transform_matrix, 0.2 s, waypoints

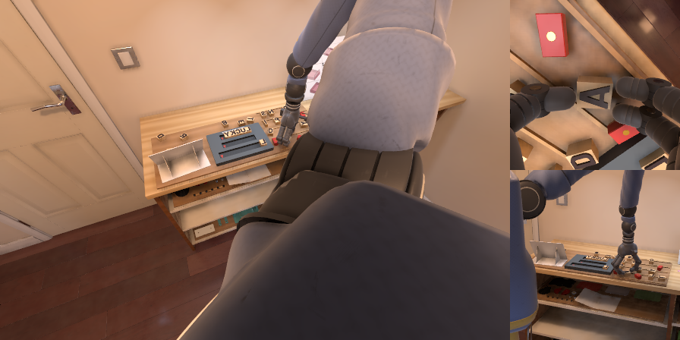R 342 -786 27, 1 -1 -100, -5 100 -1, 37, tips 0 -31 159, 15 29 160, -15 29 161. Base. Head -59 51. Camera 92 -75 707, 33 -53 -78, -86 -52 0
matrix: -0.999 -0.047 0.006 0.342 -0.047 0.999 -0.006 -0.786 -0.006 -0.006 -1.000 0.027; gripper: 0.037; thumb: 0.000 -0.031 0.159; index: 0.015 0.029 0.160; middle: -0.015 0.029 0.161
base: 0.000 0.000 0.000
head: -1.026 0.889

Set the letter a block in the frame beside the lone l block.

matrix: -0.999 -0.047 0.005 0.343 -0.047 0.999 -0.005 -0.786 -0.005 -0.006 -1.000 0.027; gripper: 0.028; thumb: 0.000 -0.026 0.159; index: 0.015 0.024 0.160; middle: -0.015 0.024 0.161
head: -1.024 0.889
